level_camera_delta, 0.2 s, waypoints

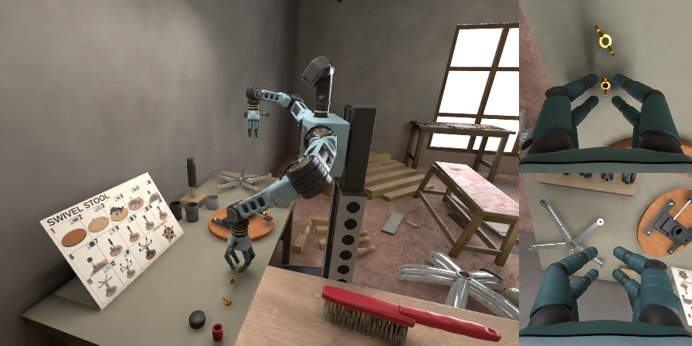R -29 280 1439, 0 100 0, -8 0 -100, 20, tips 19 -18 131, 19 18 131, -19 18 131, -19 -18 131. L -61 639 778, 0 100 0, -94 0 35, 19, tips 18 18 131, 19 -17 132, -19 -18 131, -19 17 131. Base. Camera 670, 1 34 94, 100 -2 0

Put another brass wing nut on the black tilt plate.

R500500500500500500501t500500500i500499499m500499499r500501499 L500510500500500500490t500495500i500506500m500506500r500494500 B500500500
